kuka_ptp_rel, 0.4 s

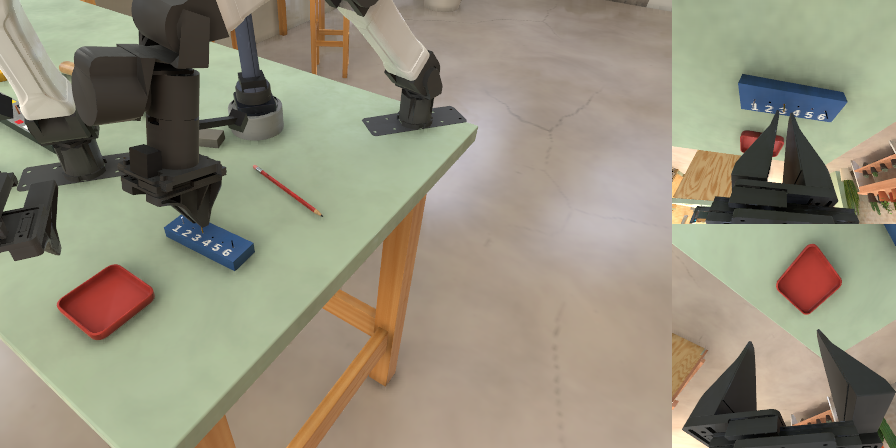R joints 0 21 78 78 89 -2, 397 -297 128, 7 2 -100, -4 100 1, 75. L joints 62 44 60 60 95 12, 292 -123 45, 20 -20 -96, 75 66 2, 13. Camera 792 -89 451, -71 22 -67, 29 96 1

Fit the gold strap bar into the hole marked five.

L: PTP_REL {A1 -0.03, A2 0.18, A3 0.40, A4 -0.84, A5 -0.15, A6 0.22}
